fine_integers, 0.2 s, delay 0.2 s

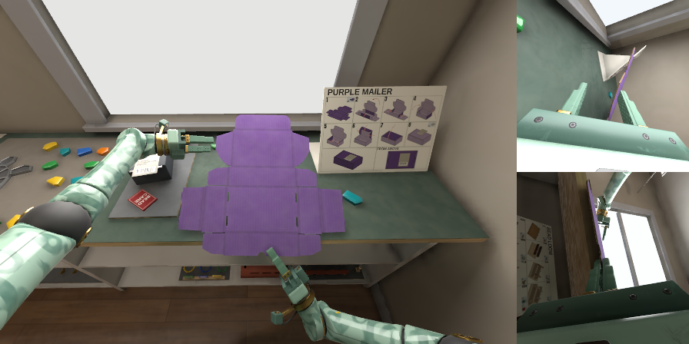R 378 -37 784, 68 58 44, -54 -1 84, 3. L 676 166 932, 31 -92 -25, -39 -36 85, 57. Base. Head 0 46. Camera 161 0 1336, 69 0 -72, 0 -100 0
37784,-3677,78378,3265,12410,16963,255,67593,16602,93219,18580,-1667,5759,5670,0,0,0,-15,8040

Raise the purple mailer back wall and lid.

37909,-3700,78103,3314,12575,16929,18,68314,11497,94048,18540,-1804,5777,5670,11,9,2,-20,8042
